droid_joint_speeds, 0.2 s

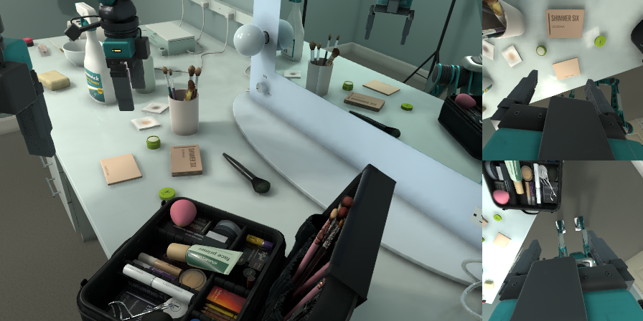R joints 115 5 -88 81 -66 98 -103, 407 45 295, 0 0 -100, 0 -100 0, 94. L joints 19 108 -21 110 105 -82 24, 335 471 180, 3 1 -100, 18 -98 -1, 94. Torso joints 117. Camera 691 -222 537, -14 81 -57, 98 20 3

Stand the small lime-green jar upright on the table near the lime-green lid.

[-0.01, 0.00, -0.01, 0.01, -0.01, -0.01, 0.01, 0.00, 0.51, -0.14, -0.81, -0.07, -0.40, 0.31, 0.59, 0.00, 0.006]
